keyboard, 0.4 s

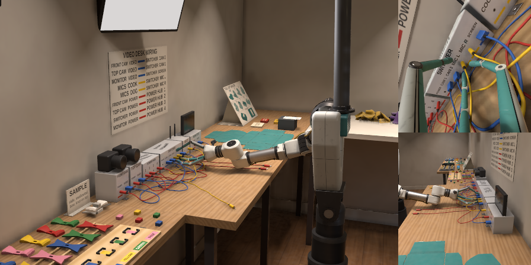R -95 676 2387, -91 25 34, 23 97 -9, 41, tips 0 -41 199, 17 10 199, -17 10 200. Base. Camera 717, 0 22 98, 100 0 0

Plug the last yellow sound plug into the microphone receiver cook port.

> d8 s4
